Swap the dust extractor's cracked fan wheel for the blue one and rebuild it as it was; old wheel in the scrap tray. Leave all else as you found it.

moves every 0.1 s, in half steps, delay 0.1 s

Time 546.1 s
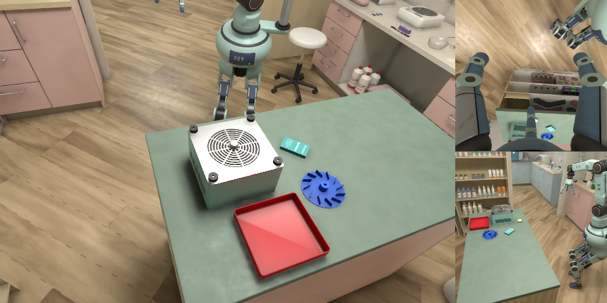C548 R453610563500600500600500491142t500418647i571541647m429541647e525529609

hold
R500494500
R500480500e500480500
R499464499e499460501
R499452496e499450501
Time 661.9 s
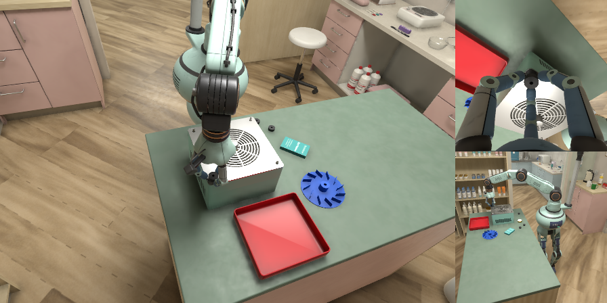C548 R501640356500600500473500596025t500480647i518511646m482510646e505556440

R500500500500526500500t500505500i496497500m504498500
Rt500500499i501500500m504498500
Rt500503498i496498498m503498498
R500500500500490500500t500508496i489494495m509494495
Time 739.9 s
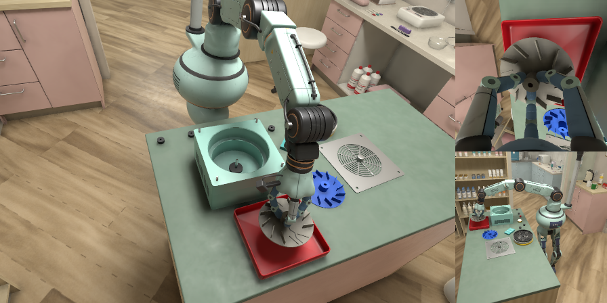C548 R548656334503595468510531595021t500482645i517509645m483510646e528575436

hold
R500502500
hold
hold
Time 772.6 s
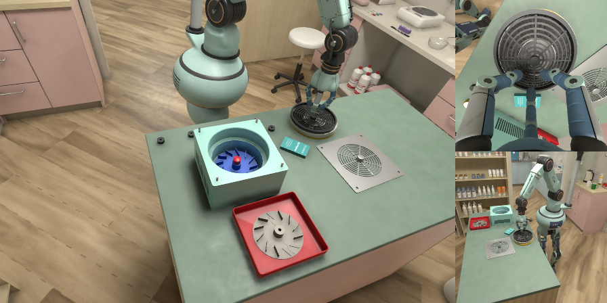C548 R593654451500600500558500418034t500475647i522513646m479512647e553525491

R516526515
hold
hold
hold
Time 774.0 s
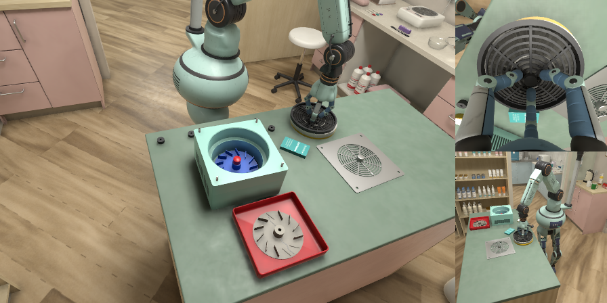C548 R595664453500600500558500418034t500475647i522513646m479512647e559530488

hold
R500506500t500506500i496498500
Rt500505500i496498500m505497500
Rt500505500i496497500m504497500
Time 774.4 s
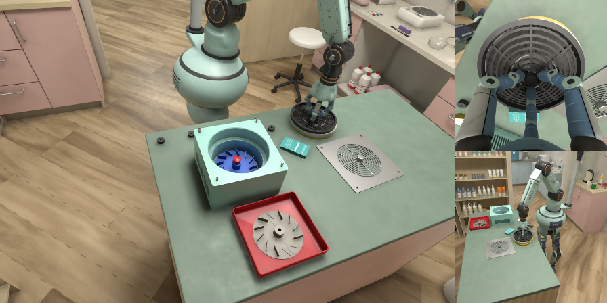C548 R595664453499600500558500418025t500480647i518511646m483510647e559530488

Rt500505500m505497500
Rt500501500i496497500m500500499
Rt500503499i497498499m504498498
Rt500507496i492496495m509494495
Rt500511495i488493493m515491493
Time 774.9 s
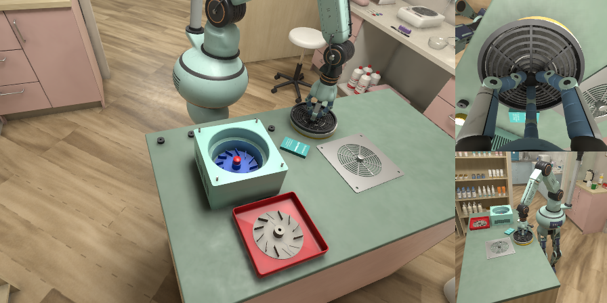C548 R595664453499600500558500418018t500483646i514509646m485509646e559530488

Rt500512495i487493493m515491492
Rt500511495
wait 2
R501492499
R500474497
R496446496
R489420494
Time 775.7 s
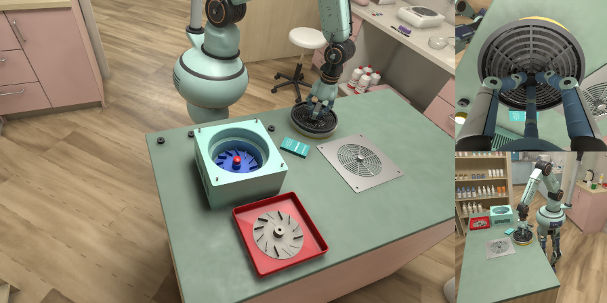C548 R595658452500600500558500418018t500483646i514509646m485509646e556527490

R475402482
R462396467
R443408450
R428428436
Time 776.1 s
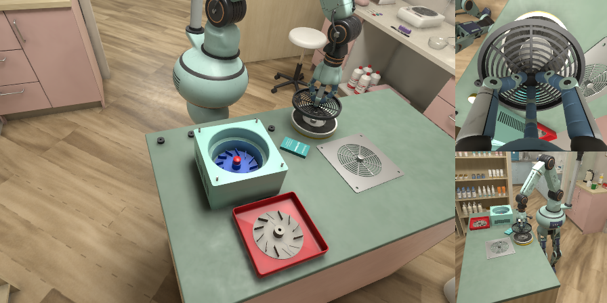C548 R589639447500600499558499418018t500483646i514509646m485509646e543517495

R418454426
R410472420
R408488418
R408496418
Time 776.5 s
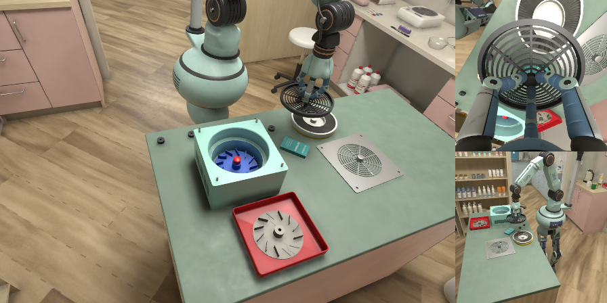C548 R569630429500600500558500418018t500483646i514509646m485509646e534516491

R406500415
R406500415
R404502417
R406502418
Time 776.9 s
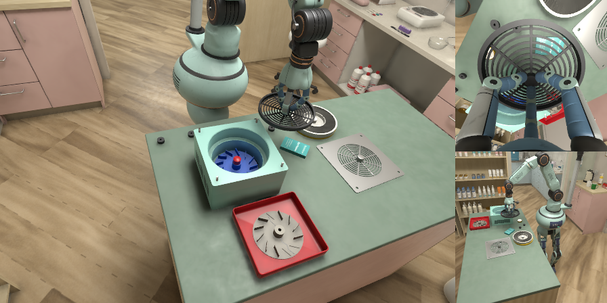C548 R551630413500600500558500418018t500483646i514509646m485509646e527518480

R408502418
R407504417
R408506418
R414510424
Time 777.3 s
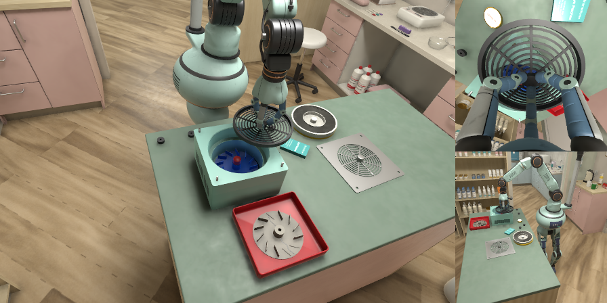C548 R530630395500600500558500418018t500483646i514509646m485509646e519524468

R440522447
R467530470
R489520488
hold
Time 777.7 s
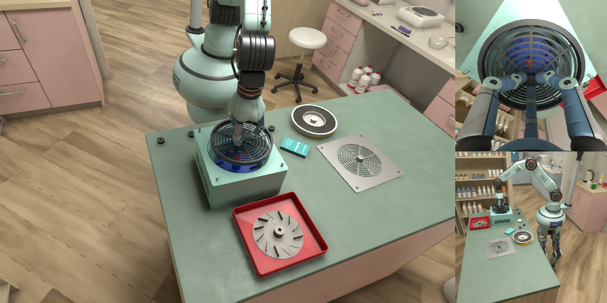C548 R519635385500600500558500418018t500483646i514509646m485509646e516530461

hold
hold
hold
R499514501
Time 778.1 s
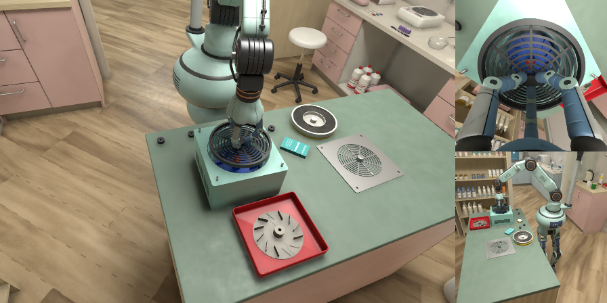C548 R519635385500600499558500418018t500483646i514509646m485509646e516529461

R500530503
R499538501
R500540500
R500540500
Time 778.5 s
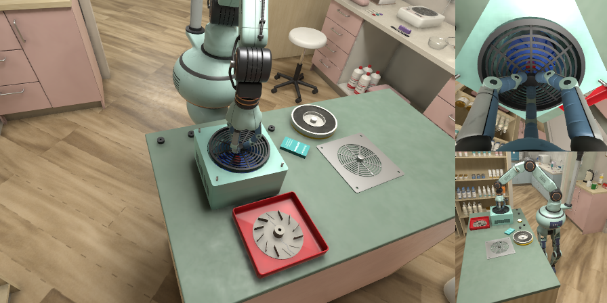C548 R519643385500600500558500418018t500483646i514509646m485509646e516532459

R500540500
R500536500i487494493m514490492
R500528500
R500516500
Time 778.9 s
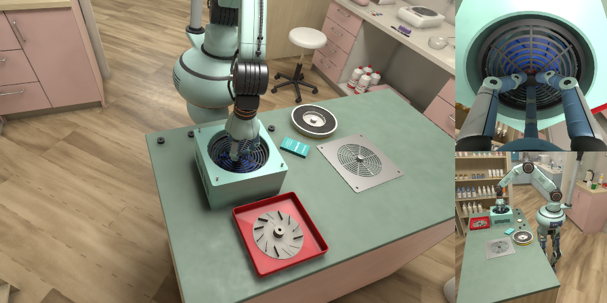C548 R519650386500600500558500418018t500483646i514509646m485508646e516535456

hold
hold
hold
Rt500505498i494497497m507495497
Rt500501500i499500500m501500500
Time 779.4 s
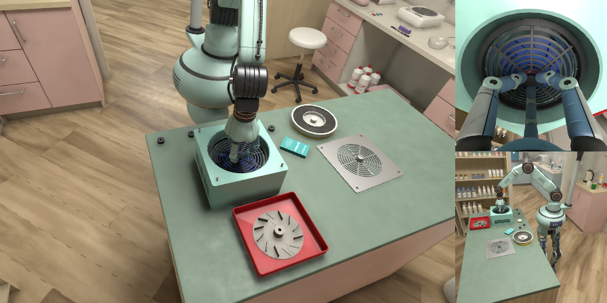C548 R519651385500600500558500418018t500483646i514509646m485508646e516536455

Rt500498500i502501500m498501500
Rt500496500i503502500m497502500
Rt500490499i508505499m492504499
Ri508504500m492504499
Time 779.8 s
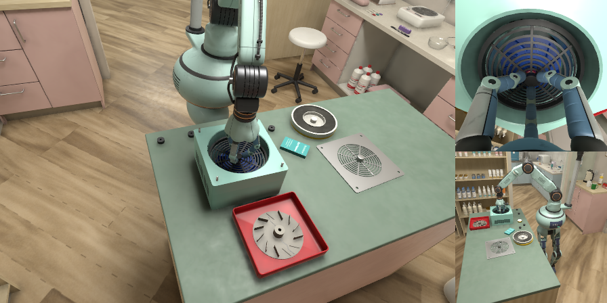C548 R519651385500600500558500418026t500479646i518511646m482511647e516536455

Rt500494500m494503500
Ri503501501
R500494500
R500482500
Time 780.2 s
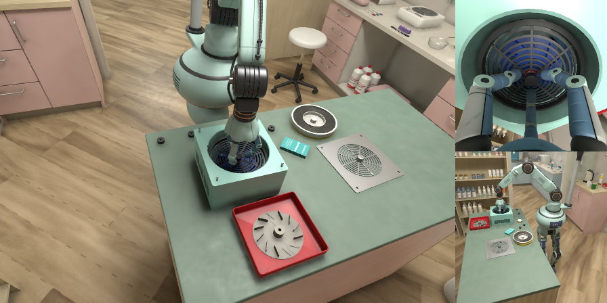C548 R519650385500600500558500418039t500473646i524514646m476514647e516535456

R500462500
R501442501
R509428510
R526424525
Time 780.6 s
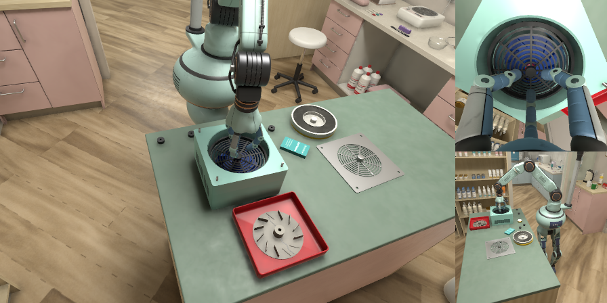C548 R520639386500600499558499418039t500473646i524514647m476514647e516530461

R550442546t500502499i497498499m503499499
R577468565t500505498i493496497m507496497
R592492579t500501499i498499499m503499499
R594500582t500504499i494497498m506497498
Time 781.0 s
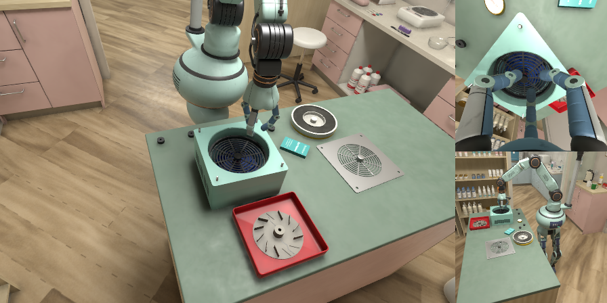C548 R535631399500600499558499418030t500476645i519511645m480511645e522522473

R593500583t500507498i491495497m509495497
R594500585t500509498i490494496m510494496
R594500582t500498502i502501502m498501502
R593500580t500494503i509505504m492505504
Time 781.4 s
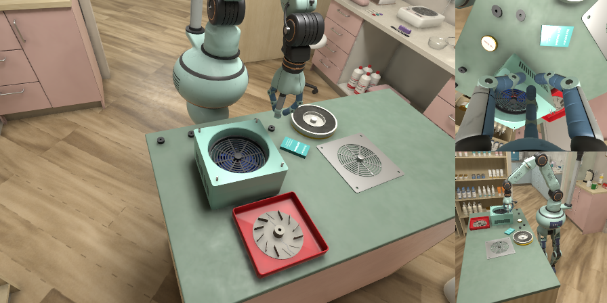C548 R555631417499600499558500418015t500482644i512507642m488507642e530517484

R593502580
R593502580
R592506582
R593516580
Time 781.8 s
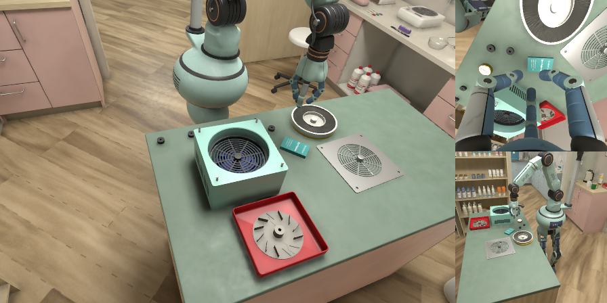C548 R575631435499600499558500418033t500475647i521513647m479512647e537516493

R590534577
R582554571
R567576558
R547598539
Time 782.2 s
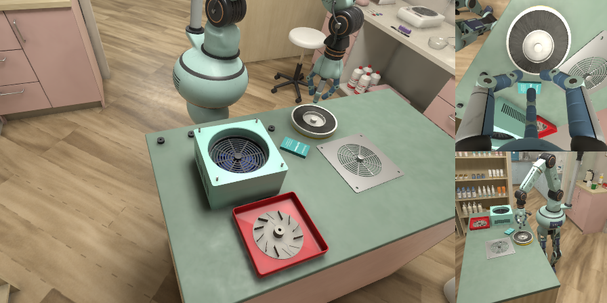C548 R592642450499600499558500418034t500475647i522513647m479513647e547520495

R527598521
R511580506
R501554501
R499524501
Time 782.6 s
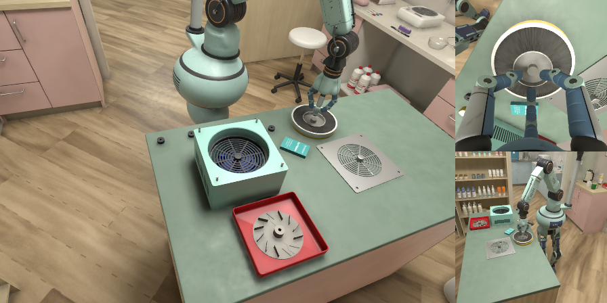C548 R596660453499600500558500418034t500475647i522513647m479513647e557528490

hold
R499500499
hold
hold
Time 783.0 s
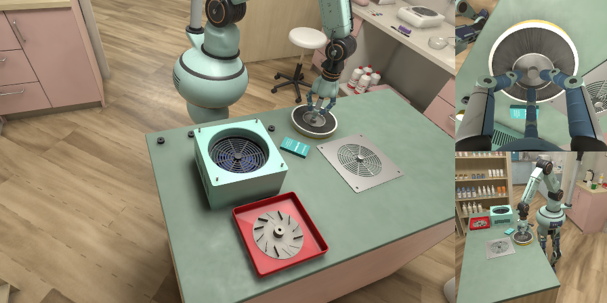C548 R596660453500600500558500418034t500475647i522513647m479513647e557528490

hold
hold
R504518496
R507534493
R506540495
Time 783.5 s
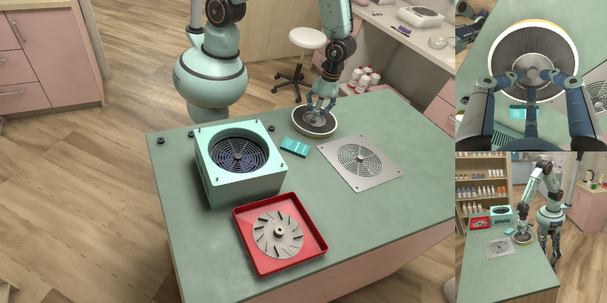C548 R596663453500600500558500418034t500475647i522513647m479513647e559530488

R501534499
R500518500
hold
R500500500
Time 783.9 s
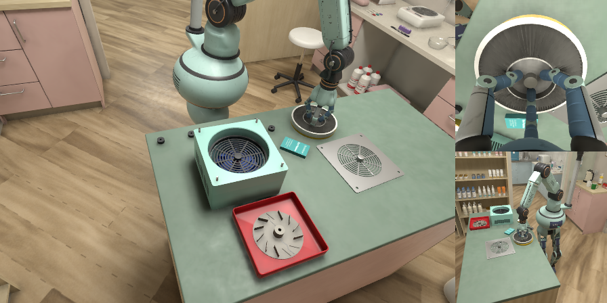C548 R597668452500600500558500418034t500475647i522513647m479513647e561533486

Rt500505500i496497500m504497500
hold
Rt500505500i496497500m504497500
Rt500505500i495498500m505497500
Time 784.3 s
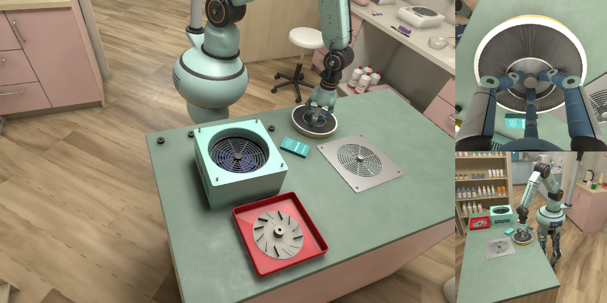C548 R597668452500600500558500418025t500480647i518510647m482510647e561533486

Rt500505500i495498500
Rt500503500i495498500m505497500
Rt500502499i497498499m503498499
Rt500506496i492495495m509495495
Rt500511494i487493492m513492492
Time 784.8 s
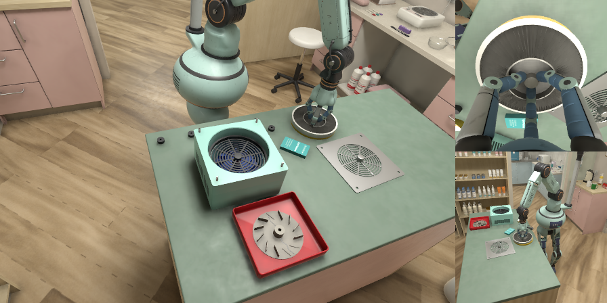C548 R597668452500600500558500418021t500482647i516509647m484509648e561533486

Rt500512494i486492492m514492491
Rt500511495i487493493m514492492
hold
Rm513492493
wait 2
R500486500
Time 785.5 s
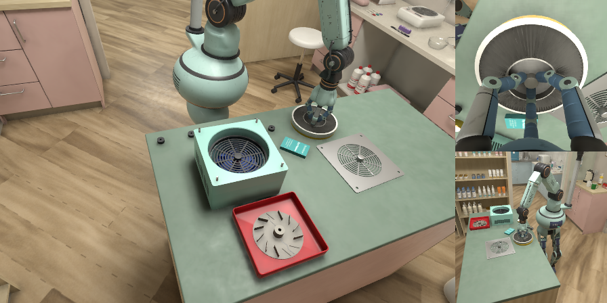C548 R597668452500600500558500418018t500483646i515508646m485508646e561533486

R499468499
R494440497
R490416493
R479396484
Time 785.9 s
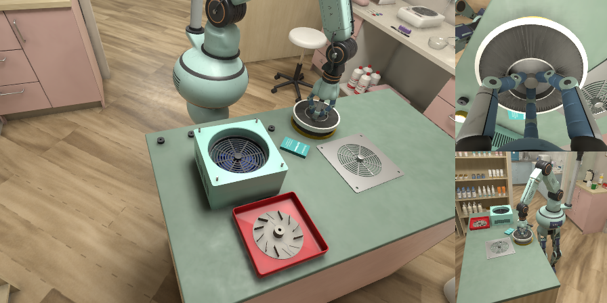C548 R596656451500600500558500418018t500483646i515508646m485508646e555526490

R466390472
R448400455
R432416441
R418442429
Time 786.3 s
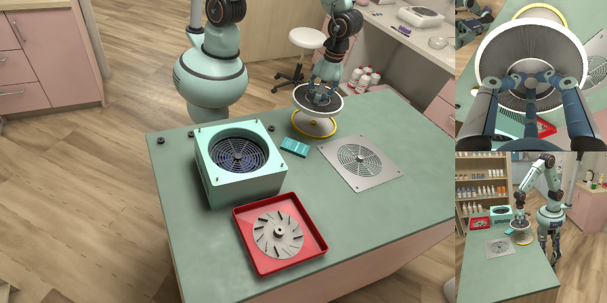C548 R585635442500600500558500418018t500483646i515508646m485508646e541517494

R408464421
R403482415
R404494417
R403500415
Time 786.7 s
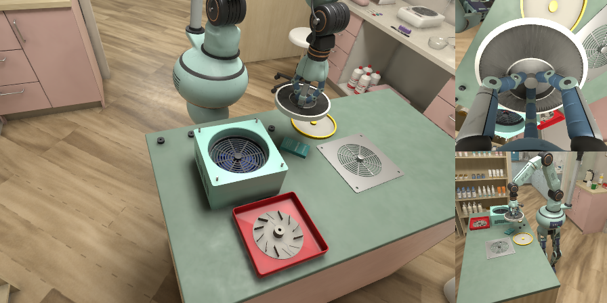C548 R562630423500600500558500418018t500483646i515508646m485508646e533516488

R404500417
R404502417
R403502415
R404502417
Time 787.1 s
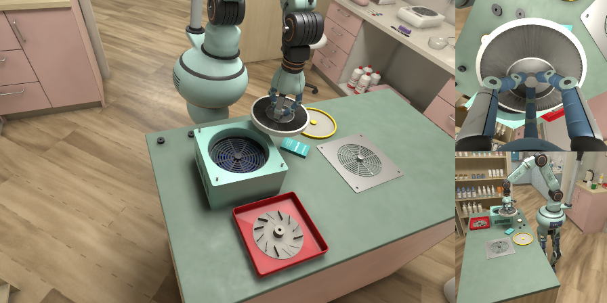C548 R544630407500600500558500418018t500483646i515508646m485508646e526519478

R404504417
R404506417
R410512423
R436522445
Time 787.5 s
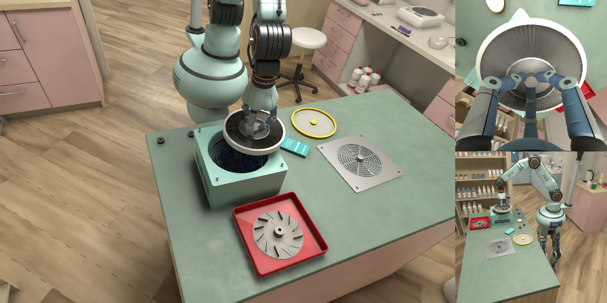C548 R524631389500600500558500418018t500483646i515508646m485508646e517526465

R467530470
R488522487
hold
hold
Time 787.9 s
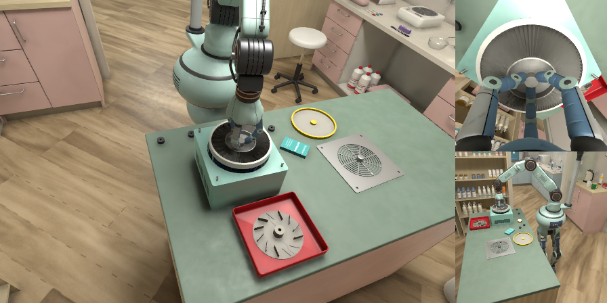C548 R519635385500600500558500418018t500483646i515508646m485508646e516530461

hold
hold
R500514500
R500532503
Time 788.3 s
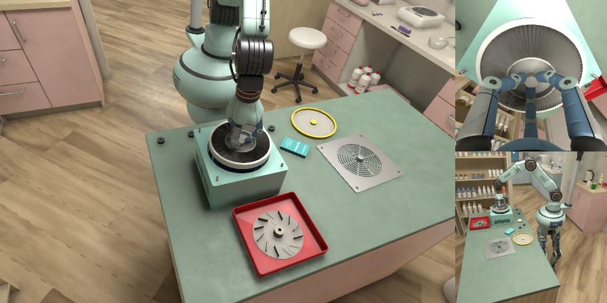C548 R519637385500600499558500418018t500483646i515508646m485508646e516530461

R500540503
R500542500m514494493
R500538500
R500532500
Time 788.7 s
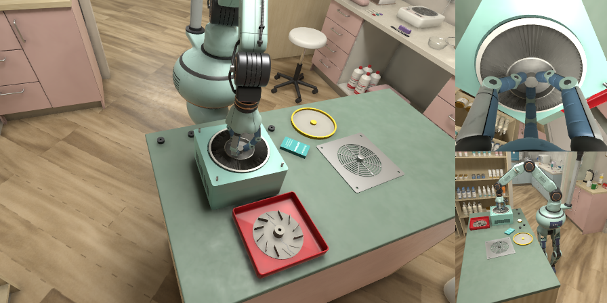C548 R519645385500600500558500418018t500483646i515508646m485508646e516533458

R500516500
hold
hold
R500500500t500507497i490494495m510495495
Rt500503499i496498498m504498498
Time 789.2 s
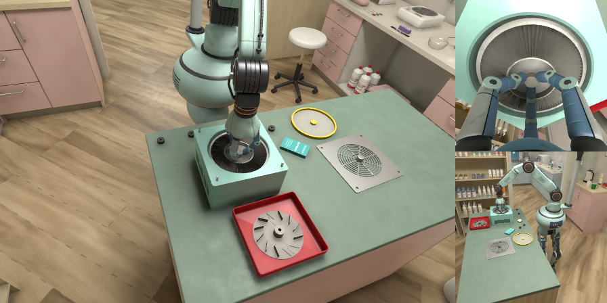C548 R519647385500600500558500418021t500482646i517509646m484509647e516534457

Rt500499500i501501500m499501500
Rt500497500i503502500m497502500
Rt500495500i504502500m496502500
Rt500490500i508505500m492505500
Rt500492500i506504500
Rt500495500m495503500
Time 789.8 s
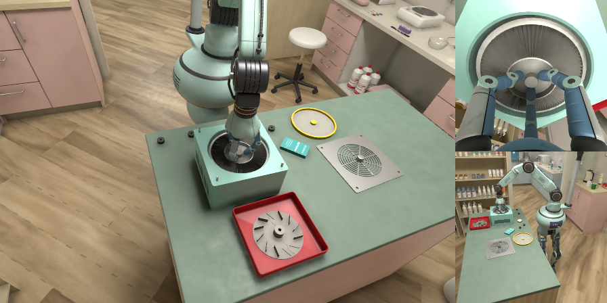C548 R519648385500600500558500418036t500474646i523513646m478513646e516534457

hold
hold
R500498500
R500488500
R500474500
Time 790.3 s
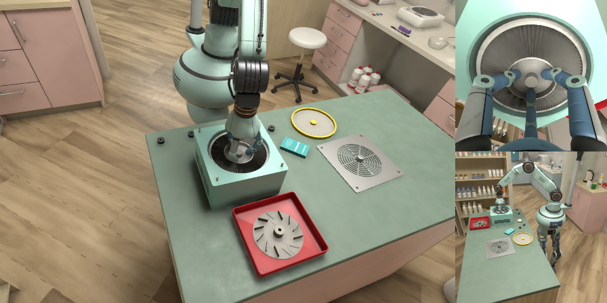C548 R519647385500600500558500418039t500472646i524514646m476514646e516534457

R499452501
R504436504
R530438527
R562454552
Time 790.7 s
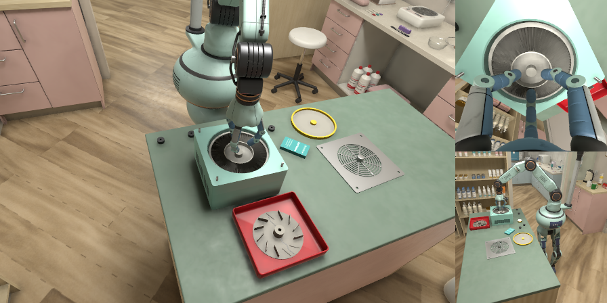C548 R521635388500600499558499418039t500472646i524514646m476514646e517528463

R583472570t500503499i496498499m505497499
R590488577t500503500i498499500m503499500
R593496580t500504499i495497498m505497498
R593498580t500499500i501500500m499500500
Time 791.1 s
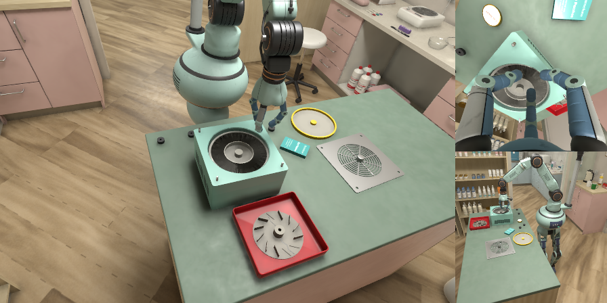C548 R540631404499600499558500418033t500475646i522512646m479512646e525520476

R596500580t500503499i495497498m505497498
R593500580t500498501i502501501m498501501
R593500580t500503499i496498499m504498499
R593500580t500507498i492496497m508496497
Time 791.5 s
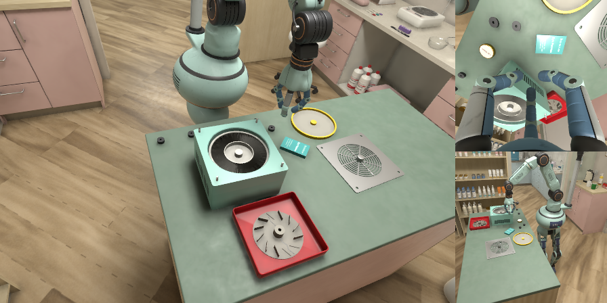C548 R561631421499600499558500418031t500476646i520511645m480511645e532517486

R596504580t500499501i502501501m498501501
R594508579i504502502
R590520577t500495502
R588536574
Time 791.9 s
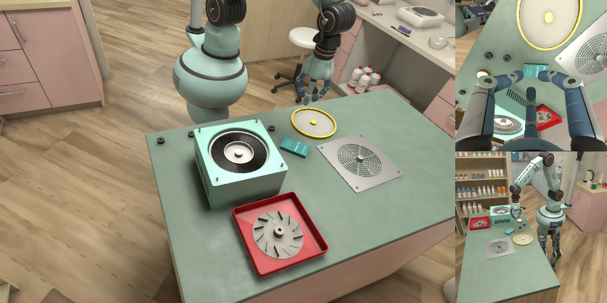C548 R583634441499600499558500418033t500475647i521512646m479512646e539516494

R578558564
R566580554
R547600536
R529610522
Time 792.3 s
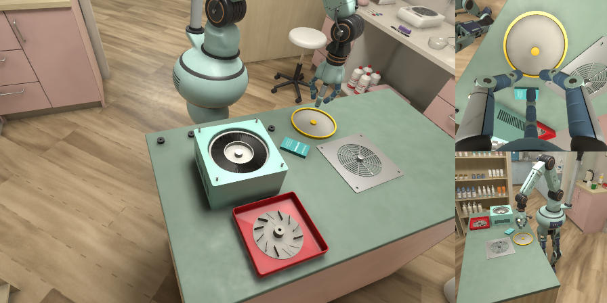C548 R595649451499600499558500418034t500475647i522512646m479512646e552523492

R512594510
R504568504
R500534500500500497500
hold
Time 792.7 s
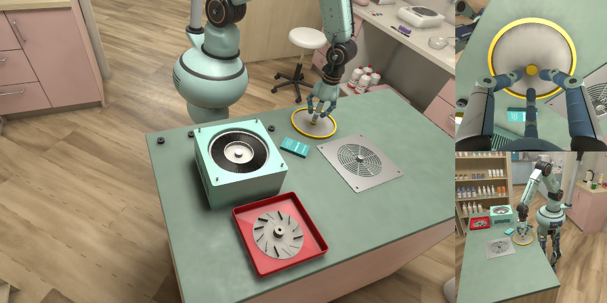C548 R597664452500600500558500418034t500475647i522512647m479512646e559531487

hold
R499500499
hold
R500500500
